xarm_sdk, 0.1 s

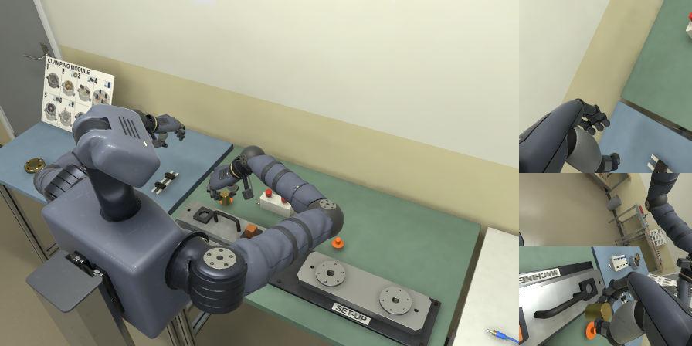R 469 127 1035, 28 19 -94, -60 80 -2, 23, tips 15 30 123, 24 67 125, 6 68 125, -10 43 56, -22 42 51. L 569 454 1053, 21 27 -94, -94 32 -12, 44, tips 15 -17 125, 21 -77 126, 4 -77 126, -13 -77 122, -28 -79 109. Camera -287 -642 2078, 58 47 -67, 59 -80 -6
right.set_servo_cartesian([469.3, 127.3, 1035.5, -178.9, 19.6, -142.8])
right.set_gripper_position(199)
right.move_thumb(15.2, 29.9, 123.4)
right.move_index(23.9, 66.8, 125.0)
right.move_middle(6.1, 68.1, 124.6)
right.move_ring(-10.1, 42.5, 55.9)
right.move_little(-21.8, 41.6, 51.0)
left.set_servo_cartesian([568.7, 454.3, 1052.6, -173.0, 18.7, -106.3])
left.set_gripper_position(393)
left.move_thumb(14.5, -17.3, 124.5)
left.move_index(21.3, -76.6, 125.9)
left.move_middle(4.4, -76.9, 125.7)
left.move_ring(-12.6, -77.0, 121.8)
left.move_little(-28.0, -79.0, 109.2)

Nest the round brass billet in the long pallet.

right.set_servo_cartesian([460.6, 147.6, 1032.3, -179.4, 19.4, -138.0])
right.set_gripper_position(69)
right.move_thumb(15.7, 46.0, 118.4)
right.move_index(22.6, 58.2, 122.9)
right.move_middle(5.7, 59.7, 122.0)
right.move_ring(-10.6, 42.1, 56.3)
right.move_little(-21.4, 41.6, 51.0)
left.set_servo_cartesian([568.5, 453.6, 1053.1, -173.0, 18.7, -106.3])
left.set_gripper_position(395)
left.move_thumb(14.8, -17.9, 124.5)
left.move_index(21.3, -76.8, 125.9)
left.move_middle(4.5, -76.9, 125.7)
left.move_ring(-12.6, -76.7, 121.9)
left.move_little(-27.9, -79.2, 109.1)
